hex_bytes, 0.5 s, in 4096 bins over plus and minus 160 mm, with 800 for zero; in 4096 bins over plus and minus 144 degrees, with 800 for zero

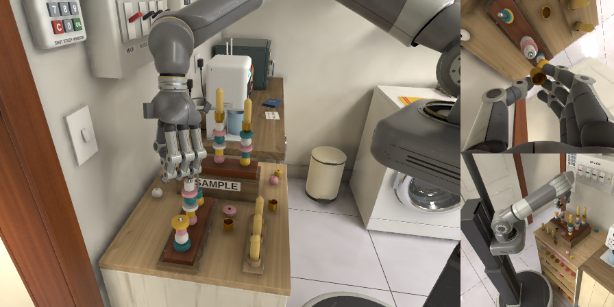R -119 348 546, -1 97 -25, 66 -18 -72, 12, tips 0 -18 175, 30 18 178, 0 17 178, -30 12 176. Base. Camera 564, 1 48 87, 100 -2 0

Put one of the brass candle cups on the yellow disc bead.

6CF999A437B282173AFFF800800800800800800800800800800800800800800800
